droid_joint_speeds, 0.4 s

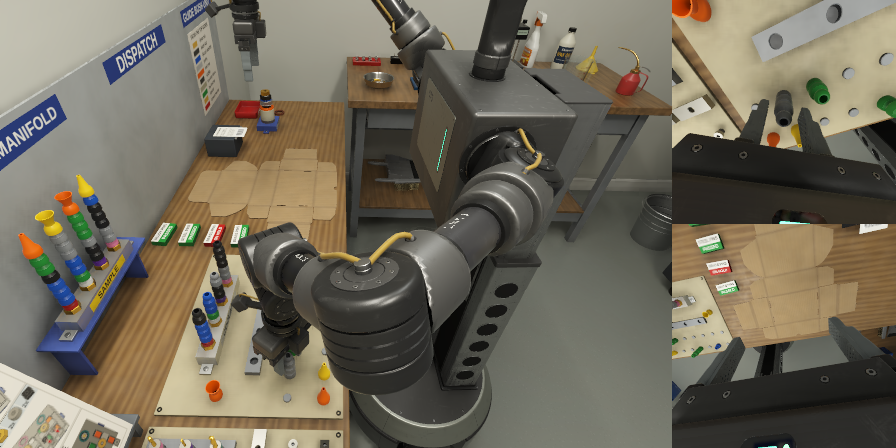R joints 141 20 -136 81 -78 50 136, 556 -288 395, 0 0 -100, 0 -100 0, 110. L joints 104 50 -123 117 -66 -2 -63, 444 351 57, 0 0 -100, -61 -79 0, 39. Torso joints 755. Base. Camera 379 734 726, -4 -76 -65, -100 4 2

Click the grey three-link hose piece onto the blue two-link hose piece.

[0.00, 0.00, 0.00, 0.00, 0.00, 0.00, 0.00, 0.00, -0.20, -0.04, -0.01, -0.12, 0.11, -0.12, -0.08, 0.64, 0.000, 0.000, 0.000, 0.000]
